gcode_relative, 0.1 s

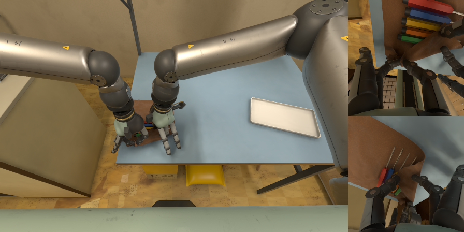R 439 58 29, -1 16 -99, -82 -57 -8, 24, tips 0 -22 145, 23 102 129, 0 20 146, -23 103 129. L 383 131 43, -12 -7 -99, 13 -99 6, 0, tips 0 0 143, 23 -84 143, 0 -16 145, -23 -86 142. Base. Camera 127 0 574, 57 -1 -82, -1 -100 0

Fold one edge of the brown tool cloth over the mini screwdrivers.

T1 G91 G1 X0.0 Y0.0 Z0.0 A0.0 B0.0 C0.0 S23.8
